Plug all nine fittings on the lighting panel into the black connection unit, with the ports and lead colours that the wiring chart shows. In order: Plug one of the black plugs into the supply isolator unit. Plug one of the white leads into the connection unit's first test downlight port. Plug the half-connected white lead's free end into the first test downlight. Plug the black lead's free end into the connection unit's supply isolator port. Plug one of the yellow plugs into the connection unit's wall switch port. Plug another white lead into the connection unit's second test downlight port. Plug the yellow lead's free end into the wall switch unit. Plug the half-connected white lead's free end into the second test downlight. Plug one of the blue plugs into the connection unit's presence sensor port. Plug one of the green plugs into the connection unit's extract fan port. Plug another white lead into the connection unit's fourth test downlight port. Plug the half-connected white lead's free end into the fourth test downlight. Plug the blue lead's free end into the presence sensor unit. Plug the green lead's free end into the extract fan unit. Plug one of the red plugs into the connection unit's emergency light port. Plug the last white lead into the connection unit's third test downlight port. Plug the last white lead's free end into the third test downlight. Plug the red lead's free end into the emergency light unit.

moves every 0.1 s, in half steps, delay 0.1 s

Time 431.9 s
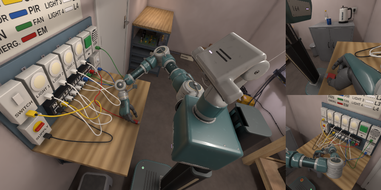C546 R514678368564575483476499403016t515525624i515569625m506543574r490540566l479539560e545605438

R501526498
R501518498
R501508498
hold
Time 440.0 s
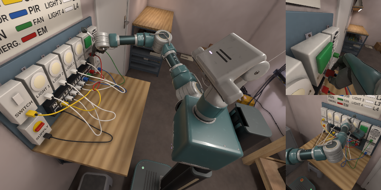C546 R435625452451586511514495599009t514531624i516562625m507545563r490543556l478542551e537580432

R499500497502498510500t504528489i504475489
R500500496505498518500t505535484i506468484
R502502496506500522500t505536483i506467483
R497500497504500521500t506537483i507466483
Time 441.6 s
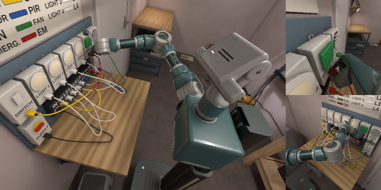C546 R431625450439578515517494598004t511540621i514571626m507545563r490543556l478542551e536581432

R501500507
R506500511
R503500508
Rt507530485i507460482
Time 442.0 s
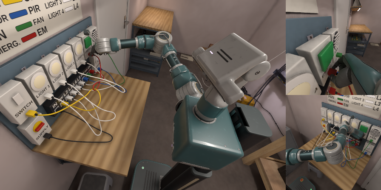C546 R431625451438577514515494599005t512536623i515568626m507545563r490543556l478542551e539582433

R499500502
hold
hold
Rt506533484i506463483
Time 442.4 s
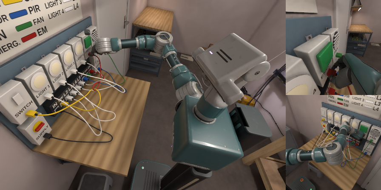C546 R432625451438578513514494599006t512534623i516566626m507545563r490543556l478542551e539582433

Rt504526489i504472489
R499498497t501509497i501490497
R502496494t500499500i500501500
R509490493i499502500
R524482491t500499500i500502500
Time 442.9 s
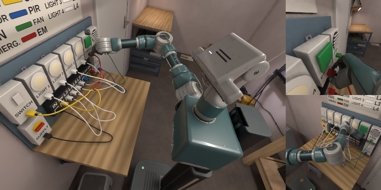C546 R432625451438577513514494599010t512532623i516568626m507545563r490543556l478542551e540582434

R549468487t500499500i500502500
R571462483t500498500
R593464482498498504500t501495501i500499500m500499505r500499502l500500502
R607472479498498506500t502495501m500499506r500498506l501498505
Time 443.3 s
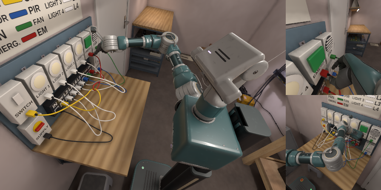C546 R445618449437577513514495599012t513530624i516569626m507545564r490543556l478542551e552584438

R617476477498498506500m500500506r500499504l501497505
R620476476498496506500i499499499m500500506r500497504l501498505
R620478476498496506500t501499500m500499505r500498504l500500503
R618478475496496505500l500500503
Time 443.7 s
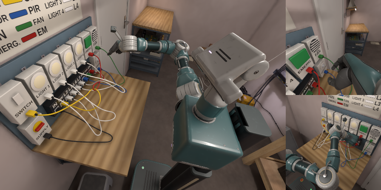C546 R469613444433574510512497599014t514527624i515567625m507544572r490539562l479539557e574597441

R609480475496496505500
R596482479498498506500m500500501r500501502e569578486
R570488485e542564488
R544492489499498502500e524544489
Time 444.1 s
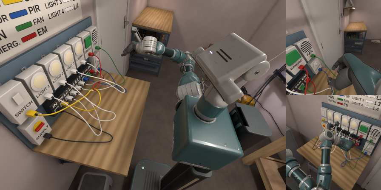C546 R488609440430571508511499599015t515526624i515568625m507543573r490540565l478539559e588611440

R520496494
hold
R501500498
hold
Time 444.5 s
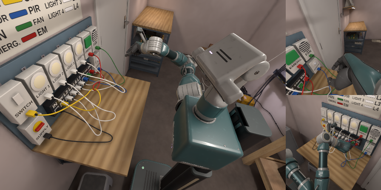C546 R491609440430571507510500600015t515526624i515568625m507543574r490540566l478539559e589614439

hold
hold
hold
hold
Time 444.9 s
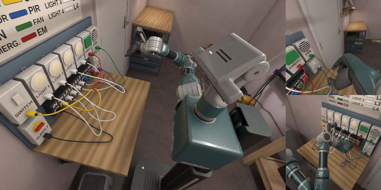C546 R491609440430571507510500600015t515526624i515568625m507543574r490540566l478539559e589614439

hold
hold
hold
hold
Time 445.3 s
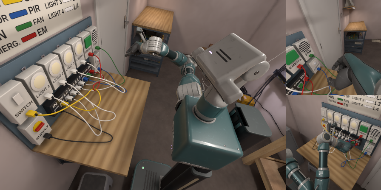C546 R491609440430571507510500600015t515526624i515568625m507543574r490540566l478539559e589614439

done
